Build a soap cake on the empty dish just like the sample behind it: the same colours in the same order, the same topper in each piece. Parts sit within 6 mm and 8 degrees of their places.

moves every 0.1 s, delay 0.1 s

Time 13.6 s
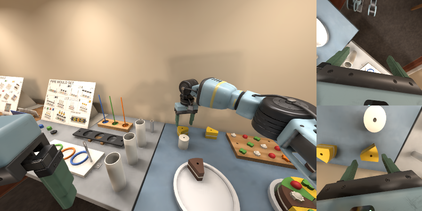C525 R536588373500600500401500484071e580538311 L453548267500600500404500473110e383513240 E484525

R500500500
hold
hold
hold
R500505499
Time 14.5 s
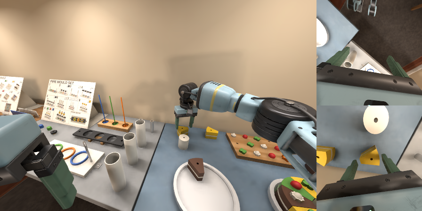C525 R536593373500600500401500484071e581540311 L453548267500600500404500473110e383513240 E484525

R500512500500500501482
R500507500
R500503500500500500500
hold
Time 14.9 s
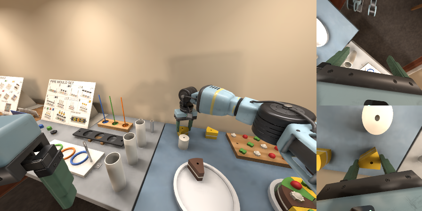C525 R536597373500600500401500485059e582542311 L453548267500600500404500473110e383513240 E484525

hold
R500501500500500500493
R500501500500500500504
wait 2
R500490500
R500476499
R498459495500502500500
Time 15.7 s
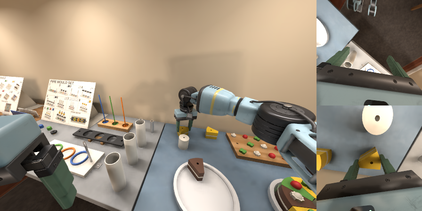C525 R536596373500600500401500485059e581542311 L453548267500600500404500473110e383513240 E484525

R497451487500506500500
R495460470500514500500
R494475453500521500500
R492490440499526501500
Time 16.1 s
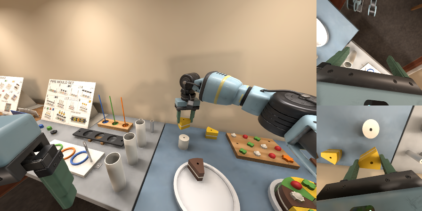C525 R535579366500600501400500495059e585534309 L453548267500600500404500473110e383513240 E484525

R490496434499529501500e531491486
R489500432499530501500
R490501431499530501500
R490505433498530501500
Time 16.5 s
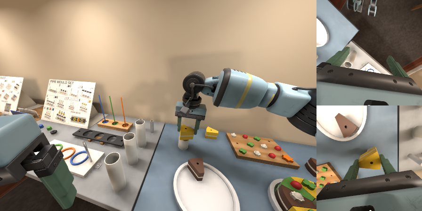C525 R531576340500600501406500535059e598530303 L453548267500600500404500473110e383513240 E484525

R491509439498527500500e509495494
R493510453499521500500e505495496
R495509469499514501500e502498498
R497505485499507501500
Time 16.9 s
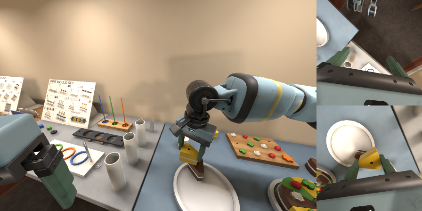C525 R528579315501600501426500567059e602528300 L453548267500600500404500473110e383513240 E484525

R499502495499502500500
hold
hold
hold
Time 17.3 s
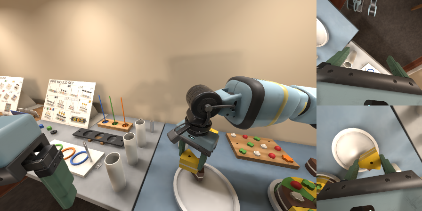C525 R527581311500600500430500572059e603528300 L453548267500600500404500473110e383513240 E484525

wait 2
R500504500
R501508500
R502512499
R502515499
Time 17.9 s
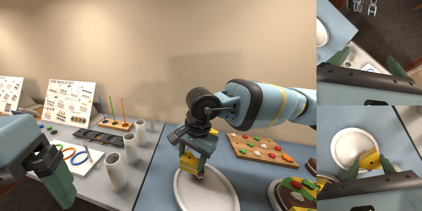C525 R527583311500600500430500571059e603529300 L453548267500600500404500473110e383513240 E484525

R502517498
R501517498
R501517499
R500516500
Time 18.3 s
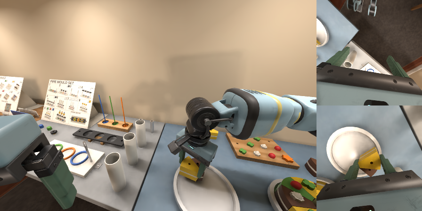C525 R528590310500600500430500572059e604533301 L453548267500600500404500473110e383513240 E484525

R500512500
R500507500
hold
hold
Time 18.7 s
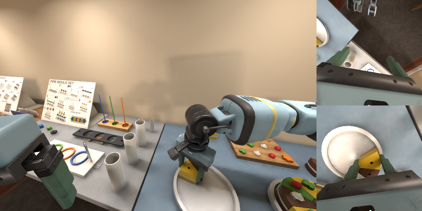C525 R528595311500600500430500571059e604535301 L453548267500600500404500473110e383513240 E484525

R500501500500500500510
R500501500500500500508
hold
hold
R500498500
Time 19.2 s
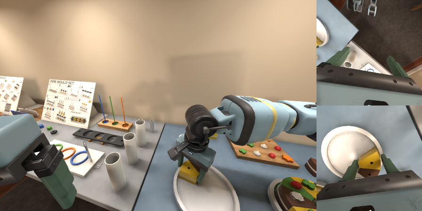C525 R528595311500600500430500571067e604535301 L453548267500600500404500473110e383513240 E484525

R500490500500501500500e500492498
R500479500500504500500e500488497
R500464499500512500500e500482495
R500453498500521500500e500477493
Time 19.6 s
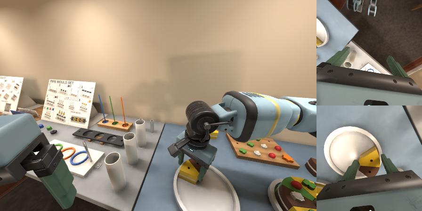C525 R528590310500600500432500573067e604533300 L453548267500600500404500473110e383513240 E484525

R500448498500530500500e499474492
R500449498500537500500e498473491
R500456497499541500500
R501466497499542500500e497488496
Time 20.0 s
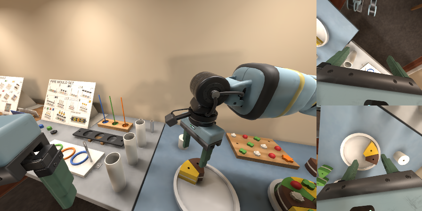C525 R528570310500600501467499594067e603522297 L453548267500600501404500473110e383513240 E484525

R501481497499542500500
R501494497500541500500
R500499497500542500500e500500500
R500500497500541500500
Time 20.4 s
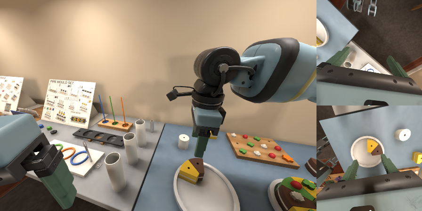C525 R528560308500600500528500596067e603518295 L453548267500600500404500473110e383513240 E484525

R501501498499539500500
R501501498499536500500e500501500
R500500498500527500500e501505502
R500500499500518500500
